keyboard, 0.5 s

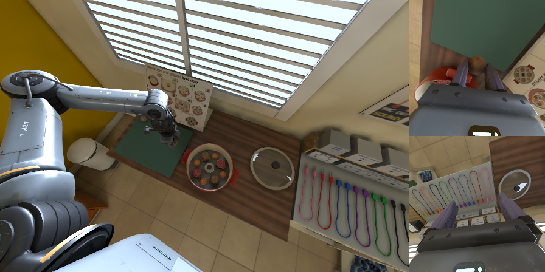R 552 360 -75, 0 100 0, -88 0 48, 94. L -159 643 279, 0 100 0, 15 0 99, 39. Base. Head 29 64. Camera 1556, 0 90 44, 100 0 0

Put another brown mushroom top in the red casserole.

L> d80 s91 q16 x5
